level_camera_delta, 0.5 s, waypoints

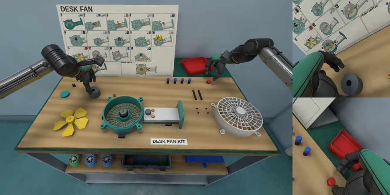R 319 409 504, 0 100 -1, -32 0 95, 32, tips 15 24 125, 24 70 125, 6 71 125, -10 40 66, -21 39 59. L -241 395 419, 0 100 0, 17 0 -99, 63, tips 15 -8 125, 24 -86 126, 7 -85 125, -10 -40 66, -21 -40 59. Base. Head 0 40. Camera 469, 0 75 66, 100 0 0

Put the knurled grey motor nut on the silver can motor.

R500500500500500500501t500500500i500499500m500500500r500500500l500499500 L500531500500501500496t500498500i500503500m500504500r500500500l500500500 B500500500
